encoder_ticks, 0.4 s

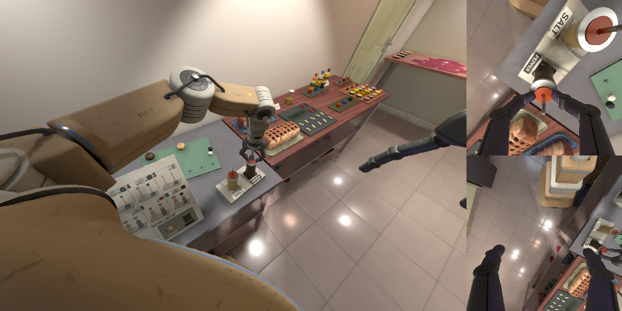R joints 135 15 -108 92 -84 43 72, 375 -167 438, 0 0 -100, 0 100 0, 126, tips 0 -74 146, 0 74 147. L joints 90 6 -117 53 -65 8 72, 520 194 144, 13 5 -99, -35 94 0, 25, tips 0 20 146, 0 -22 146. Torso joints 671. Base. Head 30 48. Camera 85 39 678, 58 33 -75, 50 -87 0
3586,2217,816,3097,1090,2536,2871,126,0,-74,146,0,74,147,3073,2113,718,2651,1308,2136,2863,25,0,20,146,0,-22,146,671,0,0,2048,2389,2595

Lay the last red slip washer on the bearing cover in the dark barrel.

3586,2217,816,3097,1090,2536,2871,126,0,-74,146,0,74,147,3073,2112,718,2651,1307,2136,2863,30,0,23,146,0,-25,147,671,0,0,2048,2389,2595
